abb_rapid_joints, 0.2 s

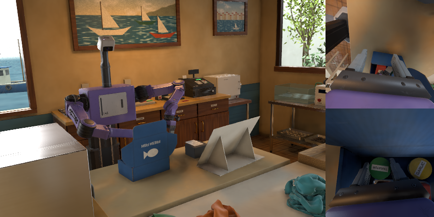R joints 72 11 76 96 -123 -85 -66, 488 73 41, 57 11 -81, 20 -98 0, 55. L joints 120 76 48 131 -64 -78 -16, 380 237 143, 1 -20 -98, 100 3 0, 69. Torso joints 787. Base. Camera 1896 -823 726, -81 55 -20, 57 82 -5
T_ROB_R: MoveAbsJ [71.5,10.8,76.1,96.2,-123.0,-85.4,-65.7], vmax, fine, tool0;
T_ROB_R: g_MoveTo 54.8;
T_ROB_L: MoveAbsJ [119.8,75.6,48.2,131.1,-63.7,-78.1,-15.6], vmax, fine, tool0;
T_ROB_L: g_MoveTo 68.9;
Set_torso [786.8];
Set_base [0.0,0.0,0.0];

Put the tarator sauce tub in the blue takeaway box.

T_ROB_R: MoveAbsJ [70.4,10.2,74.8,94.6,-125.2,-83.4,-65.5], vmax, fine, tool0;
T_ROB_R: g_MoveTo 50.5;
T_ROB_L: MoveAbsJ [121.3,75.3,46.5,131.1,-63.6,-77.4,-15.8], vmax, fine, tool0;
Set_base [-0.1,0.0,0.0];
